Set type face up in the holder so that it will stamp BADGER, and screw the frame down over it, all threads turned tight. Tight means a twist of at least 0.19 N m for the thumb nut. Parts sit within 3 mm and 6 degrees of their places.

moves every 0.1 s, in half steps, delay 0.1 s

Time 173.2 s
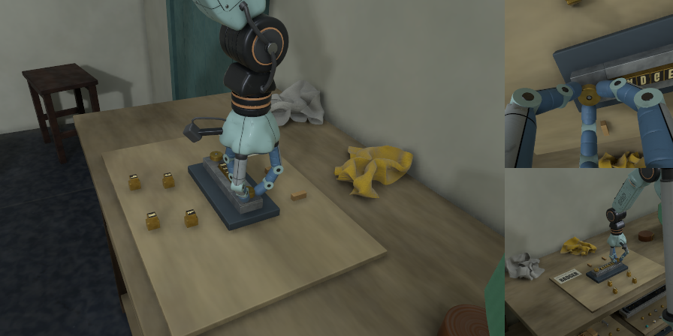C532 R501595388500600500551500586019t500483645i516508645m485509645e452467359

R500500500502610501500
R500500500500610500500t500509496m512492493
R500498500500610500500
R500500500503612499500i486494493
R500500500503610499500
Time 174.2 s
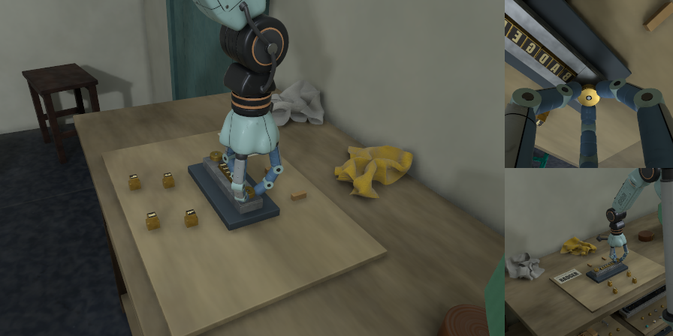C532 R501595388500600500551500414019t500482645i516508645m485508645e452467359

R501500498502612501500
R500500500500610500500
R500500500500612500500
R501500498500612500500
R501500498501608498500
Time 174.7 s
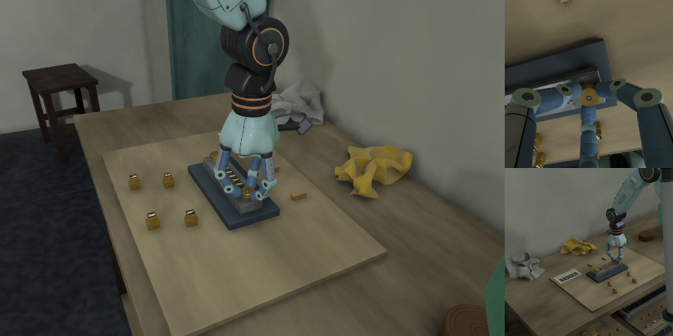C532 R501595388500600500451500413019t500482645i516508645m485508645e452467359

R500500500501586498500t500510495i487496494
R500500500500542500500
R501500498500510500500
hold
hold
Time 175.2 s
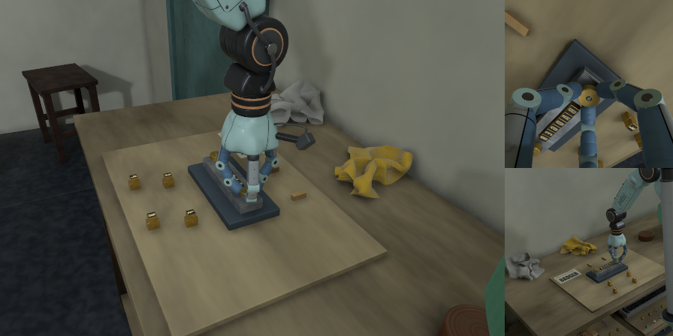C532 R501595388500600500422500438019t500483645i515509645m484508646e452467359

R500498500t500505498i493497497m507496497
R500496500t500501500i500499500m501500500
R500492500t500498500i502501500m498501500
R500490500500492500500t500496500i503502500m497502500
R500494500500454500500
R500498500499412502500m498501500
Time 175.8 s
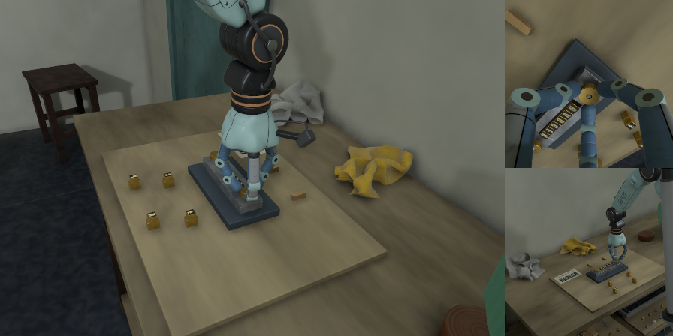C532 R502593388500600500426500433025t500480645i518510646m482510646e452466358

R500500500497392501500t500498500i502501500m498502500
R500500500498390499500t500498501i502501501
R498500499500390500500t500497501i502501501m498502501
R500500500500388500500i502501501
R500500500498390499500
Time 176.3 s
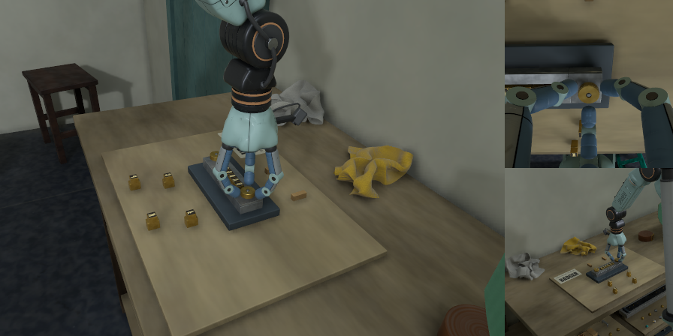C532 R501593388500600500517500401032t500476646i520512646m479512646e452466358

R500500500498390499500
R500500500497390501500
R500500500497388501500
R500500500499390502500
R500500500500388500500
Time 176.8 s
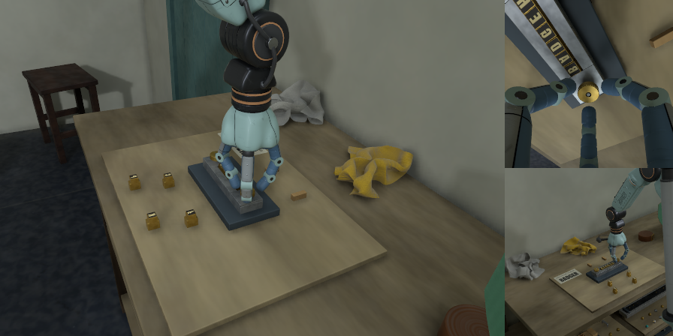C532 R501593388500600500594500465033t500475646i521512647m479512647e452466359

R500502500500390500500
R500500500498390499500
R500500500498390499500
R500500500497390501500
R500500500497390501500
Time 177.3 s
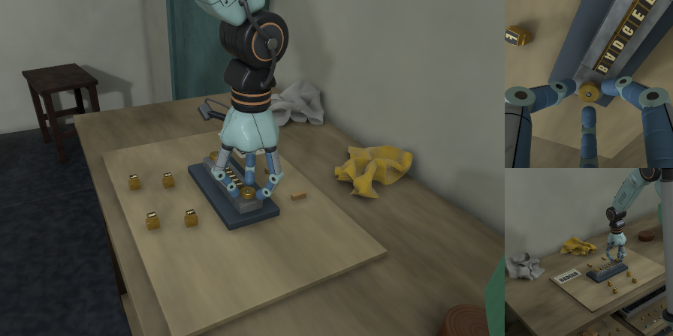C532 R501593388500600500578500563033t500475646i521512647m479512647e452466358

R500500500500390500500
R500500500500390500500
R500500500498390499500
R500500500498390499500
R500500500498390499500
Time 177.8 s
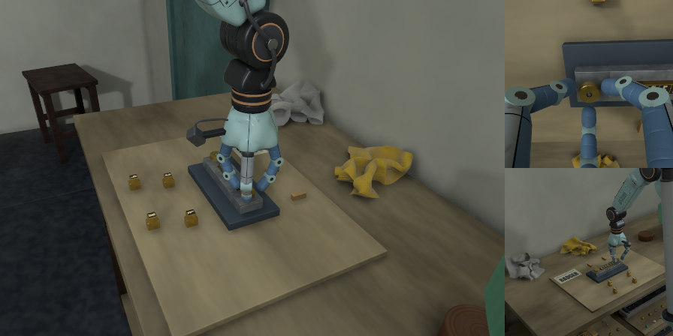C532 R501593388500600500485500599033t500475646i521512647m479512647e452466358

R500506500498390499500
R500510500498398499500
R500508500497436501500
R500502500500478500500
hold
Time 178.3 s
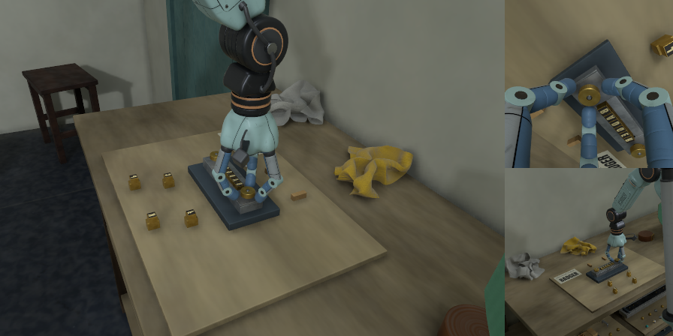C532 R501595388500600500419500558033t500475646i521512647m479512647e452467359

hold
Rt500504500i496497500m505497500
hold
Rt500504500i496497500m505497500
Rt500501500i499499499m502499499
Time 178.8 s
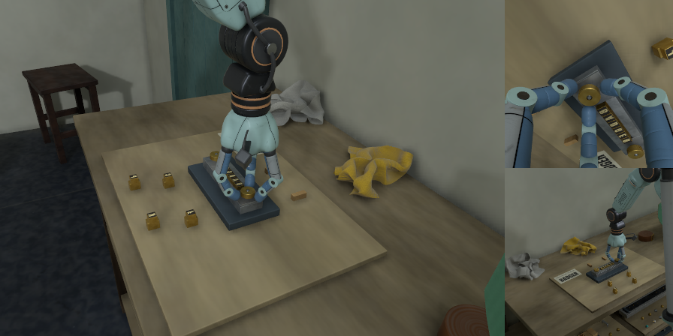C532 R502595388500600501418500558026t500479646i518510647m482510647e452467359

Rt500504498i494497497m506496497
Rt500508497i489494495m511494494
Rt500512495i484491492m516491491
Rm516491491
Ri485492492
Rm514491492
R500498500500508500500t500509496i486493493
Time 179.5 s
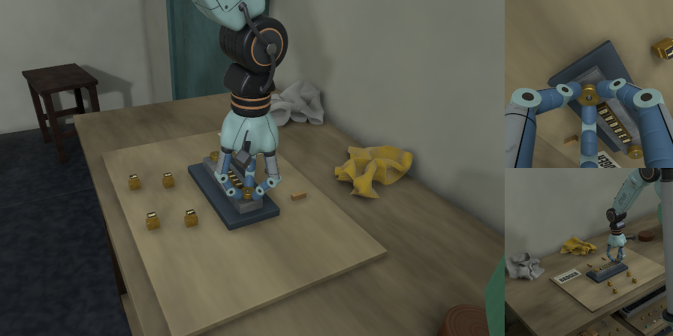C532 R501595388500600500418500558019t500482645i516508646m485509646e452467359

R500498500500546500500t500508496m513492493
R500500500500588500500
R500500500502608501500
R500498500502610501500
R501498498502610501500
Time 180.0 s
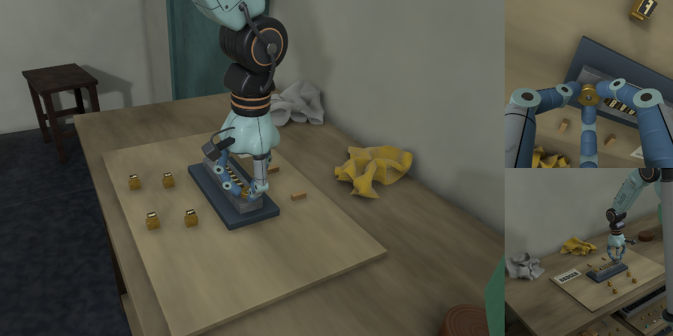C532 R501595388500600500479500598019t500482645i516508646m485509646e452467359

R500498500502612501500
R500498500500610500500
R500500500500612500500
R500498500503612499500
R500498500503612499500
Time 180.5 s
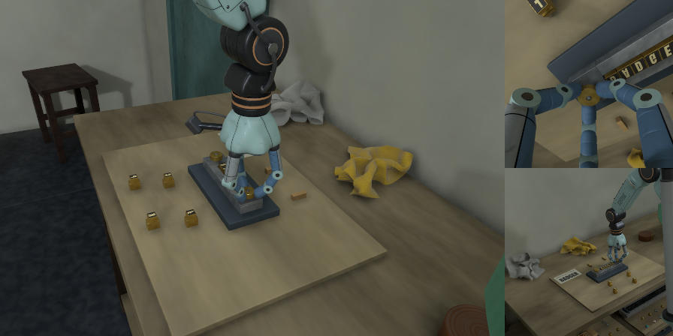C532 R501595388500600500574500567019t500482645i516508646m485509646e452467359

R500498500502610501500
R500498500500612500500
R500498500500610500500
R500498500503612499500
R500498500503610499500
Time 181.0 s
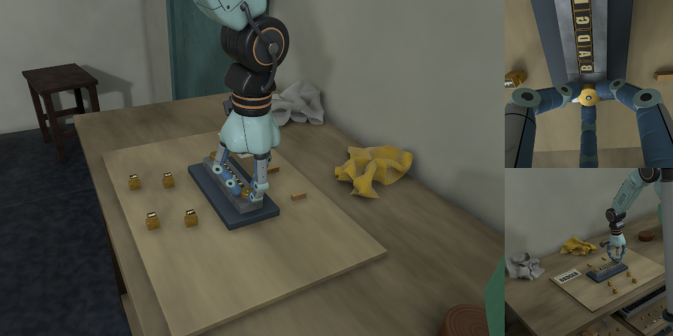C532 R501595388500600500595500470019t500482645i515508646m485508646e452467359

R500498500500610500500
R500498500500610500500
R500498500503612499500
R500498500503610499500
R500498500500610500500
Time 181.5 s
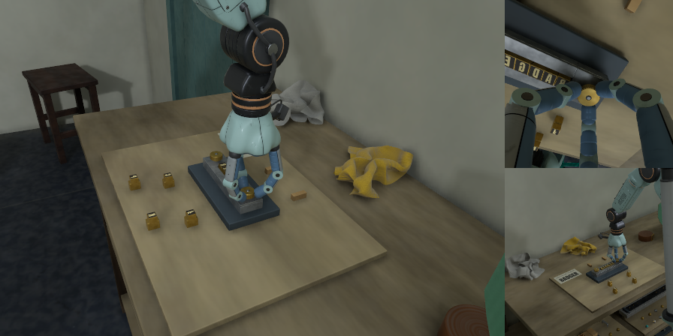C532 R501595388500600500521500402019t500482645i515508646m485508646e452467359

R500498500500608500500
R500498500503612499500
R500498500503610499500
R500498500500602500500
R500498500500566500500
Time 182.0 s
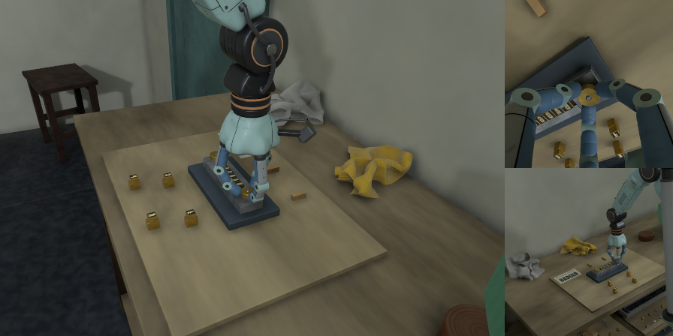C532 R501595388500600500429500429019t500482645i515508646m485509646e452467359

R500498500500526500500
hold
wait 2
Rt500509496i485494492
hold
R501496498
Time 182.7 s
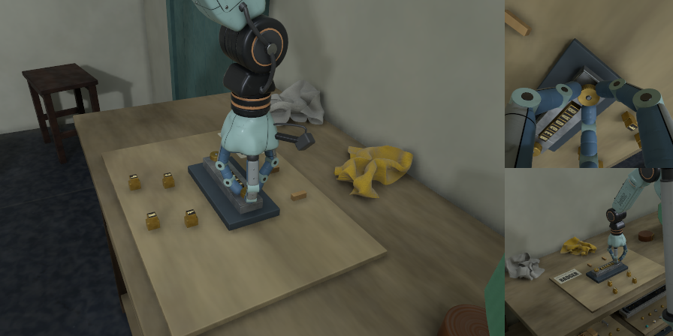C532 R501595388500600500422500438019t500482645i515508646m485509646e452467359

hold
hold
R500494500t500507497i490495495m511494495
R500492500t500502499i496498498m504498498
R500490500t500499500i501500500m499501500
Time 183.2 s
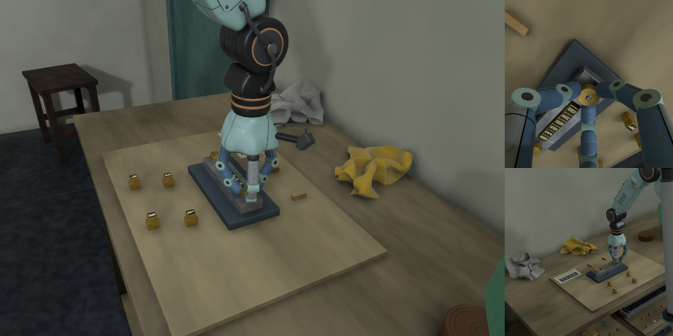C532 R501595388500600500422500438020t500482645i515509646m484509646e452467359

R500488500500492500500t500497500i503502500m497501500
R500492500500454500500t500496500i503502500m497501500
R500498500500414500500i504503500m496502500
R500500500497396501500t500497501i504502501m497502500
R500500500497394501500t500498501m498502500
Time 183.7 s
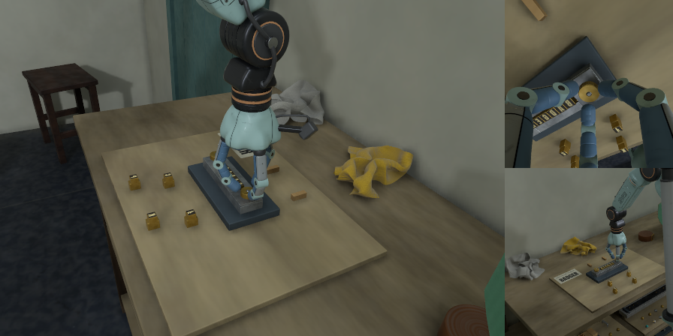C532 R502593388500600500455500411028t500478645i519511646m480510646e451466358

R500500500500392500500t500498501
R500500500500394500500i501501500m499501500
R498500499498394499500t500499500
R500500500498392499500t500499500
R500500500498390499500
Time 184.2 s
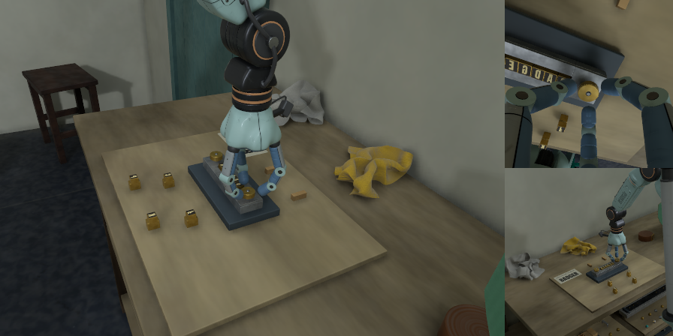C532 R501593388500600500552500415033t500476646i521512646m479512646e451466358

R500502500499392502500
R500500500499394502500
R500500500498392499500
R500500500498392499500
R500500500497392501500
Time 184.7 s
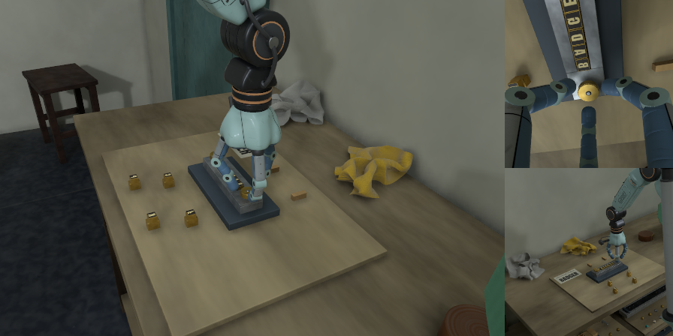C532 R501593388500600500600500499033t500475646i521513646m479512646e451466358

R500500500499392502500
R500500500500394500500
R500500500498392499500
R500500500498392499500
R500500500500390500500
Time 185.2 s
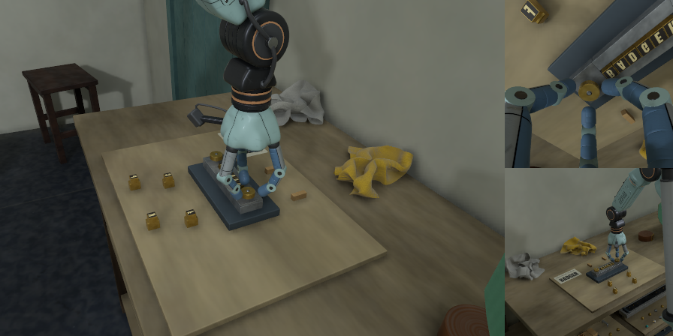C532 R501593388500600500553500585033t500475646i521513646m479512646e451466358

R500500500499400502500
R500506500498436499500
R500512500498476499500
hold
hold
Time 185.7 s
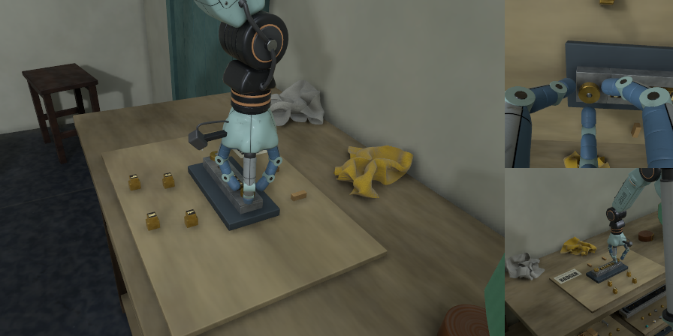C532 R501594388500600500497500600033t500475646i521513646m479512646e452467359

hold
Rt500504500i496498500m504498500
R500502500
Rt500504500i496497500
Ri499499500
Rt500504499i496497498m505497498
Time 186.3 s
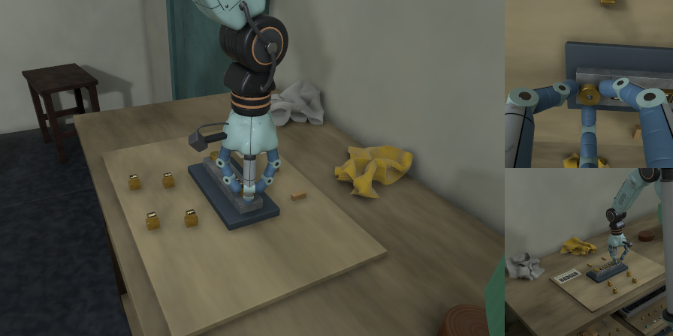C532 R501595388500600500497500600025t500480646i518510647m482510646e452467359

Rt500508497i490494495m510494495
Rt500512495i484491492m515491492
Ri485491492m515492492
hold
Ri486493493
R500500500500522500500t500509496m513493493
R500498500502560501500
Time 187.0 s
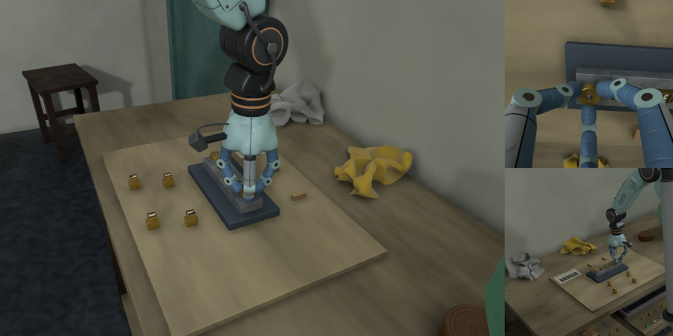C532 R501595388500600499503501600020t500483645i516508646m485509645e452467359

R500498500502588501500
R500500500501598498500
R500500500501598498500t500508496i486496493m510491494
R500498500502598501500
R500498500502596501500i485498494m509489494
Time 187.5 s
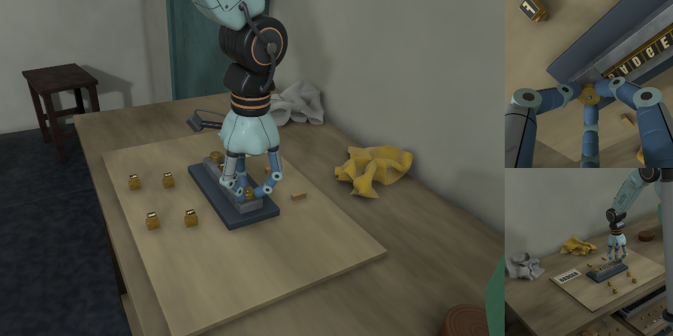C532 R501595388500600500579500561019t500483645i517506645m487511645e452467359

R500498500502596501500i485499494m508488494
R500498500503600499500i484499494m508487494
R500500500501600498500t500509496
R501500498500576500500i484501494m507485494
R499500497500538500500t500510495i487499494m506484494
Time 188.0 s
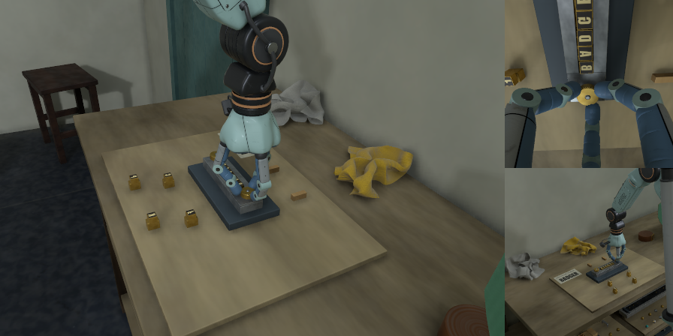C532 R502594388500600500598500481019t500481646i515507645m487511645e452467359

R498502499500510500500
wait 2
Rt500505498i493500497m504494497
Rt500500501i499500500m501500500
Rt500498500i502501500m498501500
Rt500496500i503502500m496501500
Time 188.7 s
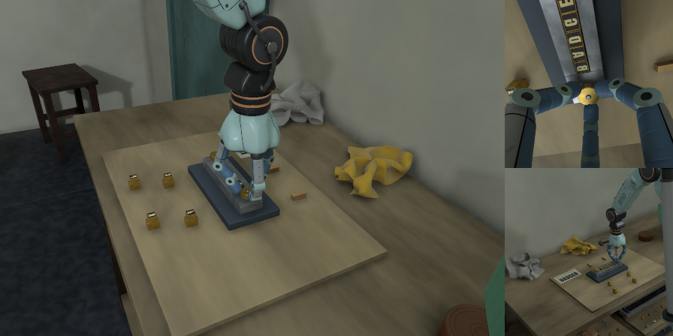C532 R501595388500600500597500477021t500481646i517507645m486512645e452467359

hold
Rt500498500
hold
Rt500499500i501502501m498500501
Rt500498500i502503501m497500501
Ri502503501m497500501
